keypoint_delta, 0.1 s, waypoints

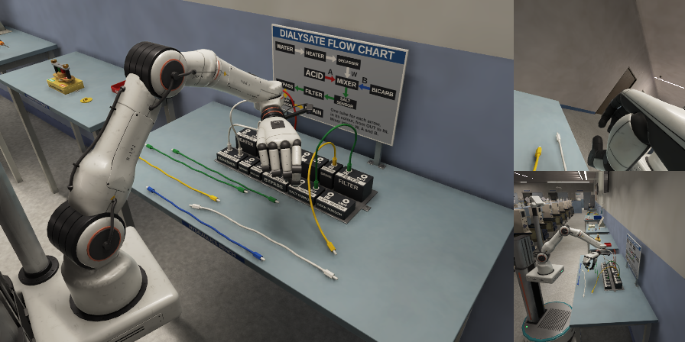R 63 649 845, 9 85 -53, 9 -53 -84, 9, tips 25 45 155, 25 89 157, 9 62 105, -14 57 94, -31 55 85. Base. Camera 836, -3 57 82, 100 5 0

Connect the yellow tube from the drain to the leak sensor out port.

R511500487497507517489507507t499500500i500501500m500500500r500500499l501500499 B500500500
